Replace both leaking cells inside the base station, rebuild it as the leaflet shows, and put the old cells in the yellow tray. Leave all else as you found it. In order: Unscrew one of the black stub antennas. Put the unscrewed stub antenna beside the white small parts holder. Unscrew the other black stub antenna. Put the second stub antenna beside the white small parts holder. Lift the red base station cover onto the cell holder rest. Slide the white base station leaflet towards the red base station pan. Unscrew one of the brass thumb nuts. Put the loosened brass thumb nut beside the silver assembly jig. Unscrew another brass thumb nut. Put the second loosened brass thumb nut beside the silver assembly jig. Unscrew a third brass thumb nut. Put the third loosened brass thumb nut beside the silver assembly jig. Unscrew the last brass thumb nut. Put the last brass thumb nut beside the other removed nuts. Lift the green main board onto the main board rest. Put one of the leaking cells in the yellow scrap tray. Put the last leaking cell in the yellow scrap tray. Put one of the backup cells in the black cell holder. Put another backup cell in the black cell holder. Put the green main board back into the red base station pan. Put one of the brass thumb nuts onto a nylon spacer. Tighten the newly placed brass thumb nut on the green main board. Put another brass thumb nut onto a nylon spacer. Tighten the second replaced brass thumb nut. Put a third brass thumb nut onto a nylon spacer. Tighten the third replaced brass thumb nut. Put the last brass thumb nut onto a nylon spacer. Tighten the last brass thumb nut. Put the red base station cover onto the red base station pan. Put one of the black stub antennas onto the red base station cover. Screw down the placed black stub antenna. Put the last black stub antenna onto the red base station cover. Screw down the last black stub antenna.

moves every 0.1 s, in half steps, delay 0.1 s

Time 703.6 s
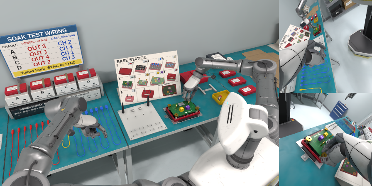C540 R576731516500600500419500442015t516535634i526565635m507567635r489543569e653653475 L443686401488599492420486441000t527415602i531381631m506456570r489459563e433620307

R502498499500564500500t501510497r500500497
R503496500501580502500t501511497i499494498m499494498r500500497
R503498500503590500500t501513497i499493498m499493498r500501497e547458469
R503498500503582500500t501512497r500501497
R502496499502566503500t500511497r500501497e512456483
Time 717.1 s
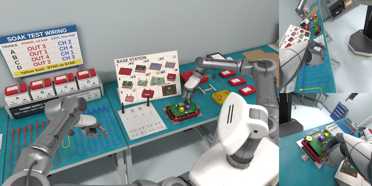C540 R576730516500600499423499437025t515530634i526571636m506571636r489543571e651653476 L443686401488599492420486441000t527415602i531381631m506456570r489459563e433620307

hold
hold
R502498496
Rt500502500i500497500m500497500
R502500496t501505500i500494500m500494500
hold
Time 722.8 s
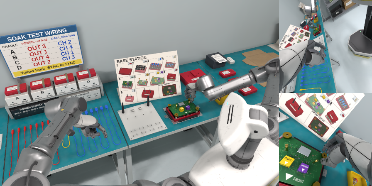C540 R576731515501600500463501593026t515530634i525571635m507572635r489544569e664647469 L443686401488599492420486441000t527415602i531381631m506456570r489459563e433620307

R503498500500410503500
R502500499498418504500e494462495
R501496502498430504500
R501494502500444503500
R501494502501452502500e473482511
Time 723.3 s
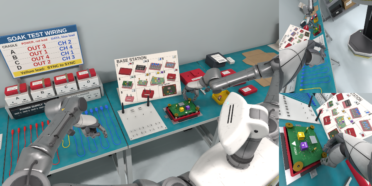C540 R576731516500600499410500544027t515530634i525573636m507572635r489543571e666638466 L443686401488599492420485441000t527415602i531381631m506456570r489459563e433620307

R500496497500450500500e487518513
R501498494499438498500e498558517
R499498496499426498500
R500498497497426500500
R499498498498440501500
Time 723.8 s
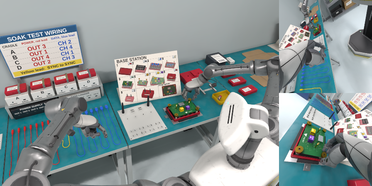C540 R576731516500600500401500485026t515530634i525571635m507572635r489543571e662646470 L443686401488599492420486441000t527415602i531381631m506456570r489459563e433620307

R500498497498462501500
R502498496499482498500
R502498496499494498500
hold
hold
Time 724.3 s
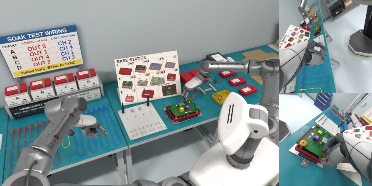C540 R576731516500600500405499467026t515530634i525571635m507572635r489543571e659649472 L443686401488599492420486441000t527415602i531381631m506456570r489459563e433620307

R501500502t500503500i500497500m500497500
R502500503500502500500t501505500i500495500m500495500
Ri500495500
Rt501504500i500495500m500495500
Rt500499500i500499500m500495500
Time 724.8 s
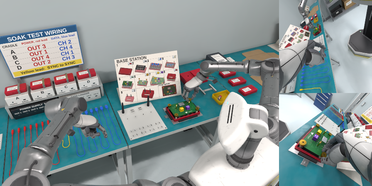C540 R576731516500600499405499468018t516533634i526568636m507567635r489543571e659649472 L443686401488599492420486441000t527415602i531381631m506456570r489459563e433620307

R502498499502502499500i500500499m500495500
Rt500504499i499496499m500499499
R502498499500502500500t501511497i499493498m500497498r500500498
R500498497500512500500t501515496i499490498m499494497r500500497
R500498497500526500500t501513497r500500497
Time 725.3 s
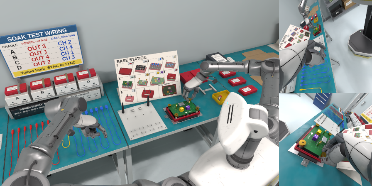C540 R576731516500600500404500472014t516535634i526567636m507564635r489543569e660649472 L443686401488599492420486441000t527415602i531381631m506456570r489459563e433620307

R502498499500546500500t501512497m500495498r500500497
R502500499500560500500t501513496r500500497e524470482
R502500499503562500500t501515495i497491497m500495498r500500497
R502500499503558500500t501517494i497490496r500500497e509460485
R502500499501554502500t501518494i497489496m500494497r500501497
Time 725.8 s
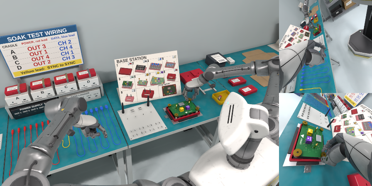C540 R577731516501600500402501520013t516535634i526566636m507563635r489543565e665641468 L443686401488599492420486441000t527415602i531381631m506456570r489459563e433620307

R502498499501552502500t501518494r500501497e504480492
R500498497500554500500t501518494
R499500496500556500500t501518494r500501498
R499498496501558502500t501518494
R500498497501570502500t501518494m499495498r500502499
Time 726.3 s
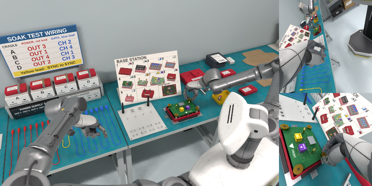C540 R577731516501600499423501564013t516535634i526566636m507563634r489545561e669642466 L443686401488599492420486441000t527415602i531381631m506456570r489459563e433620307

R499498498501588502500t501518494
R499498498503598500500t501518494e467524526
R499498498502602499500t501518494
R497498500502602499500t501518494
R500498500500604497500t501518494e415512543
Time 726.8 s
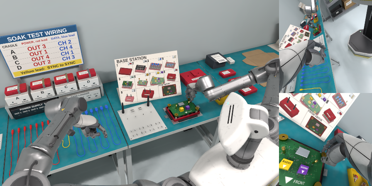C540 R576731516499600500497500600013t516535634i526566636m506563634r489547561e660649472 L443686401488599492420486441000t527415602i531381631m506456570r489459563e433620307

R500498500500604497500t501518494
R500498500500604497500t501518494
R500498500499602496500t501519494e403510532
R500498500498602497500t501519494m500496499
R500498500498592497500t501519494m500497499
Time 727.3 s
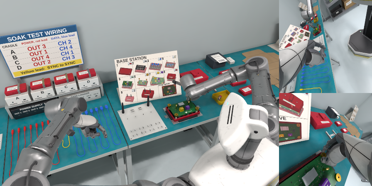C540 R576731516499600501577501563014t516533634i525564635m506563635r489547561e639651480 L443686401488599492420486441000t527415602i531381631m506456570r489459563e433620307

R500498500499576496500t501520493i499492497m500496498
R500498500500550497500t501520493
R503498500499522498500t501520493m500494497
Rt500519494m500492497
R503498498t500519494
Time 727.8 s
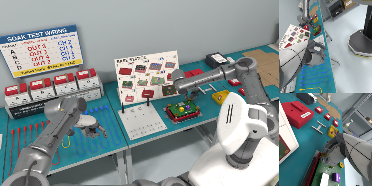C540 R576731516500600501595500531014t516534634i526563635m507565635r489547561e632653482 L443686401488599492420486441000t527415602i531381631m506456570r489459563e433620307

Rt500519494
Rt500518494
Rt500509498i499497499m500496499
R503496498t500499500i499500500m500499500
Ri500501500m500501500
R502496499
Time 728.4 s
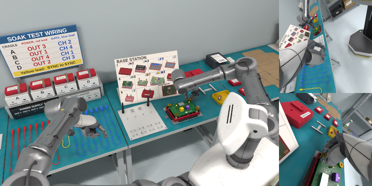C540 R576731516500600500595500531017t515532634i526565635m507566636r489547561e631653482 L443686401488599492420486441000t527415602i531381631m506456570r489459563e433620307

R500482497t500500499i500501500m500501500e492480499
R500460497i500502500m500502500e492458496
R504440505500496500500t499496500i500506500m500506500r500499501e498452494
R507436515500490500500t499492500i500509500m500509499r500498505e505462494
R514450545500472500500t498490500i500512500m500511499r500499506
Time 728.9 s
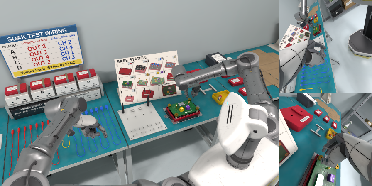C540 R577721518500600500594500534027t515528634i526571635m507572635r489545562e632644480 L443686401488599492420486441000t527415602i531381631m506456570r489459563e433620307

R523476578500448500500t498489500i500512500m500511500r500499506
R530494601500432500500t498489500i500512500m500511500r500499505
R533502608500426500500t498489500i500511500m500511500r500499504
R533500608501424502500t498490500i500511500m500511500r500499503
R533498611502424503500t499492500i500509500m500509500
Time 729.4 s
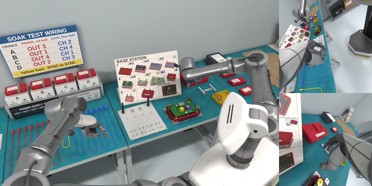C540 R583718542501600498561501579063t512511634i526590635m507590635r489544571e643645478 L443686401488599492420486441000t527415602i531381631m506456570r489459563e433620307

R532500610502424503500
R532500610502426503500
R533500611502426503500
R533500611502426503500
R530498604505430504500
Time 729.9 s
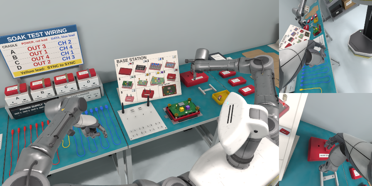C540 R591718571501600496498504600072t511507634i526595635m507595635r489543571e646650478 L443686401488599492420486441000t527415602i531381631m506456570r489459563e433620307

R528498592505438504500
R519506567505454504500
R511518537504474502500
R505518514506490501500
hold
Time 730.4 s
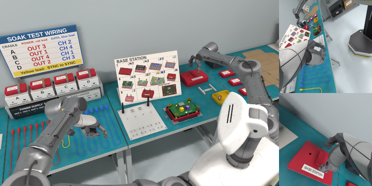C540 R595721586500600499464501593072t511507634i526595635m507596635r489543571e637657481 L443686401488599492420486441000t527415602i531381631m506456570r489459563e433620307

R502500499
R500498497500500500500
hold
hold
hold
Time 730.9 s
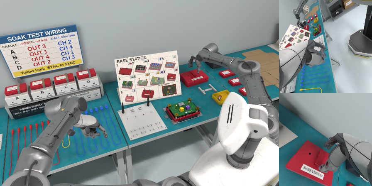C540 R595722586500600499464500593072t511507634i526595635m507596635r489543571e637658481 L443686401488599492420486441000t527415602i531381631m506456570r489459563e433620307

hold
hold
hold
R501498494e491496502
hold
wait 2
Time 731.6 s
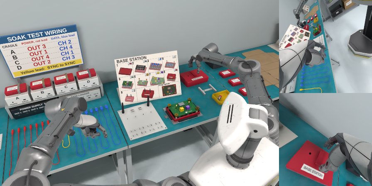C540 R595722586500600500464500593072t511507634i526595635m507596635r489543571e637657481 L443686401488599492420486441000t527415602i531381631m506456570r489459563e433620307

R499510496500496500500
R498524494500494500500
R498528494
R499522496
R501518494
R501516494
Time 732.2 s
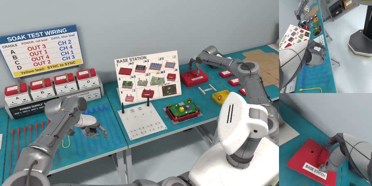C540 R595727586500600499461501592072t511507634i526595635m507596635r489543571e636660481 L443686401488599492420486441000t527415602i531381631m506456570r489459563e433620307

hold
hold
hold
R500498497t501503500i500497500m500498500
Rt501506500i500494500m500495500
Rt501506500i500494500
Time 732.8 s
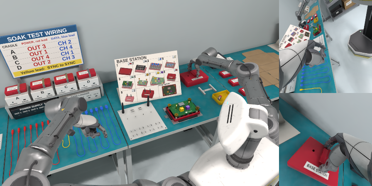C540 R595729585500600499462500592069t512508634i526593635m507594635r489543571e636661481 L443686401488599492420486441000t527415602i531381631m506456570r489459563e433620307

Rt501505500i500494500m500495500
Rt500499500i500495500m500495500
Rt500499500i500495500m500495500
Ri499500500m500495500
Rt500507500i499498500m500498500
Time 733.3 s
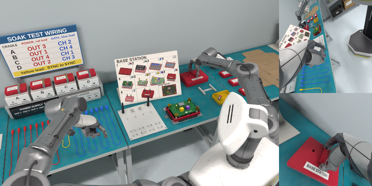C540 R595729586500600499462501592060t512510634i526587635m507587635r489543571e636661481 L443686401488599492420486441000t527415602i531381631m506456570r489459563e433620307

Rt502522498i499491500m500493499r500501498
Rt503534494i499484498m500487497r500500497
Rt503537492i499482497m500484496r500500497
Rt503537491i499480496m499481495r500500497
R500496497502498499500t503537491r500500497
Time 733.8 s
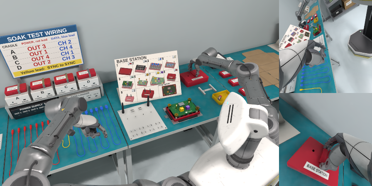C540 R595729585500600499462500592056t513514634i526586635m507586635r489544568e636661481 L443686401488599492420486441000t527415602i531381631m506456570r489459563e433620307

Rt503537491r500500497
Rt503537491r500500497
Rt503537491r500501497
Rt503537491r500501497
R502490496t503537491
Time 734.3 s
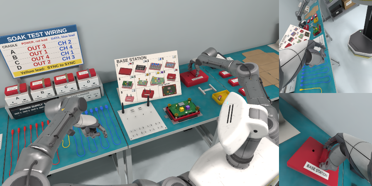C540 R595729586500600500461500592056t513514634i526586635m507586635r489545563e636661481 L443686401488599492420486441000t527415602i531381631m506456570r489459563e433620307

R502482496t503537491r500501498
R500472497t503537491
R499466496t503537491r500501499
R499464496t503537491r499501499
R499468496t503537491
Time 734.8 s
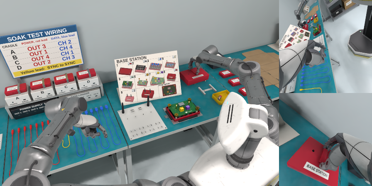C540 R595723586500600500461500592056t513514634i526586635m507586635r489546560e637658481 L443686401488599492420486441000t527415602i531381631m506456570r489459563e433620307

R499480496t503537491r500501500
Rt503537491
Rt503537491m500482495
Rt503537491
R502492496t503537491
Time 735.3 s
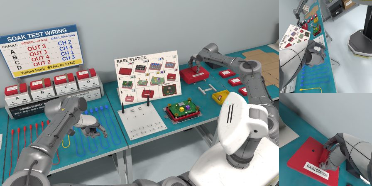C540 R595721585500600500461500592056t513514634i526585635m508586635r489547560e638657481 L443686401488599492420486441000t527415602i531381631m506456570r489459563e433620307

R502470496t503537491
R503448490t503537491
R508438468t503537491e533458490
R515444441500502500500t503537491e566448477
R525460412t503537491i497480496e597450458
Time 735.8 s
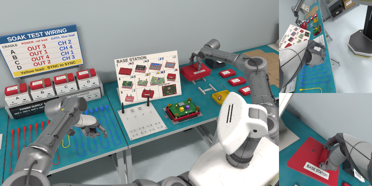C540 R596711580501600501461500592056t513514634i526585635m508586635r489547560e647649477 L443686401488599492420486441000t527415602i531381631m506456570r489459563e433620307

R530478391498502501500t503537491e603460450
R525488379498502501500t504537491e598470447
R511492377t504537491e582472446
R488494380496502501500t504537491
R465494383496502501500t504537491
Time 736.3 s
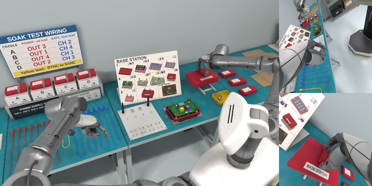C540 R600707551500600501463499593056t513514634i525585635m507586635r489547560e671640463 L443686401488599492420486441000t527415602i531381631m506456570r489459563e433620307

R444498392t504537491
R432500399t504537491
R422500403t504537491
R421498404t504537491
R421498402t504537491e469500522
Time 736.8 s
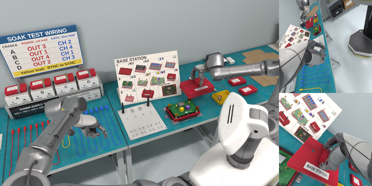C540 R582707525500600501464500593056t513514634i525585635m507586635r489547560e672640463 L443686401488599492420486441000t527415602i531381631m506456570r489459563e433620307

R422498403t504537491m499482495e461496525
R425498406t504537491
R431502414t504537491
R447516435t504537491
R465530459t504537491
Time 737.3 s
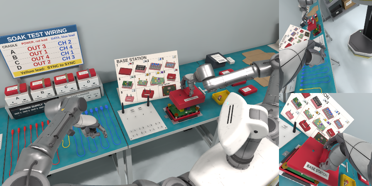C540 R564708503500600500464500593056t513514634i525585635m507586635r489547560e662640469 L443686401488599492420486441000t527415602i531381631m506456570r489459563e433620307

R485536481t504537491
R498532491t504537491
R502520496t503537491
Rt503537491
R502498499t503537491
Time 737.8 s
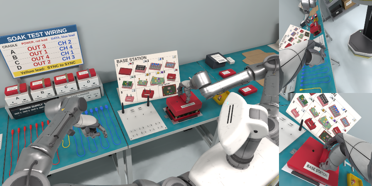C540 R562715501500600500464500593056t513514634i525585635m507586635r489547560e659644471 L443686401488599492420486441000t527415602i531381631m506456570r489459563e433620307

Rt503537491
Rt503537491
Rt503537491
Rt503537491
Rt503537491
Rt503537491
Rt503537491
R502498499t503537491
R501498502t503537491
Rt503537491
Rt503537491
Rt503537491
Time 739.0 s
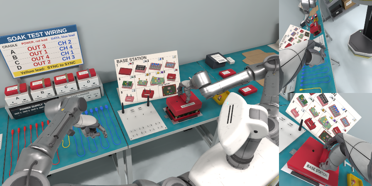C540 R562715501500600500464500593056t513514634i525585635m507586635r489547560e660644471 L443686401488599492420486441000t527415602i531381631m506456570r489459563e433620307

Rt503537491
R502502496t503537491
R502512496t503537491
R503518498501502502500t503537491
R502518499t503537491
R500516497t503537491
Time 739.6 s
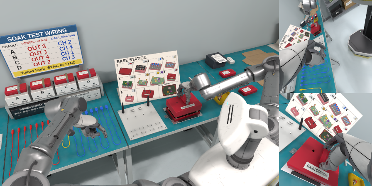C540 R562719501500600500465500594056t513514634i525585635m507586635r489547560e659646472 L443686401488599492420486441000t527415602i531381631m506456570r489459563e433620307

R500518497t503537491
R502516499t503537491
R502514499t503537491
R502510499t503537491e492502503
Rt503537491i499480497
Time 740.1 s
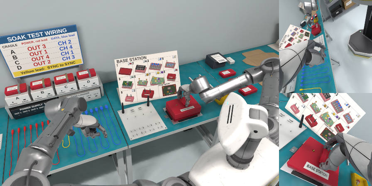C540 R562723501500600500464500593056t513514634i525585635m507586635r489547560e659649472 L443686401488599492420486441000t527415602i531381631m506456570r489459563e433620307

R502498499t503537491
Rt503537491
Rt503537491
R502500499t503537491
R502504499t503537491
R500506497t503537491
R500508497t503537491
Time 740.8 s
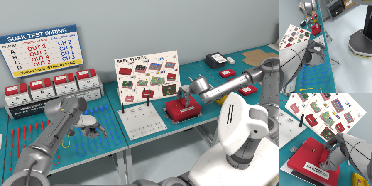C540 R562724501500600500465500594056t513514634i526586636m507586635r489547560e658649473 L443686401488599492420486441000t527415602i531381631m506456570r489459563e433620307

R500510497t503537491i498480496
R500512497t503537491
R500516497t503537491
R502520496t503537491
R502522496t503538491
